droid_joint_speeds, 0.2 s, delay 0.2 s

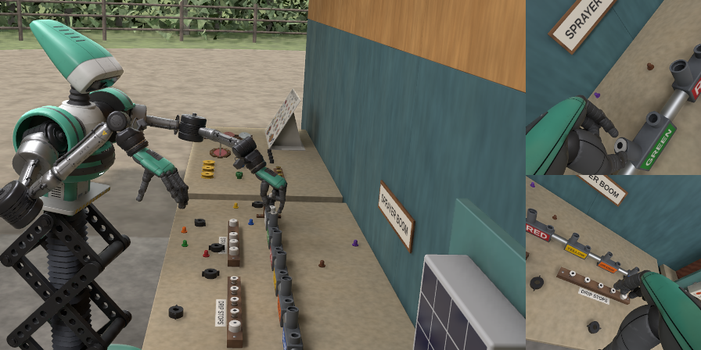R joints 28 66 11 116 67 -97 19, 449 -393 1123, 0 0 -100, 100 0 0, 96, tips 15 -12 123, 21 106 124, 4 106 125, -13 107 122, -28 104 102. L joints 84 27 -81 75 51 -61 45, 661 82 961, 6 2 -100, -99 15 -6, 12, tips 15 -27 125, 15 -64 126, 7 -45 64, -10 -42 57, -22 -42 51. Torso joints 278. Base. Camera 962 -1809 1632, -17 94 -28, 98 19 4

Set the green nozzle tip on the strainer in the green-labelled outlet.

[-0.03, -0.01, 0.01, 0.00, -0.01, 0.01, 0.00, 0.00, 0.000, 0.000, 0.000, 0.000, 0.000, 0.000, 0.000, 0.000, 0.000, 0.000, 0.000, 0.000, 0.000, 0.000, 0.000, 0.07, 0.17, -0.12, 0.55, -0.02, -0.16, 0.28, 0.87, 0.000, 0.000, 0.000, 0.000, 0.000, 0.000, 0.000, 0.004, 0.015, 0.006, 0.011, 0.014, 0.000, 0.003, 0.007, 0.006, 0.000, 0.000, 0.00]
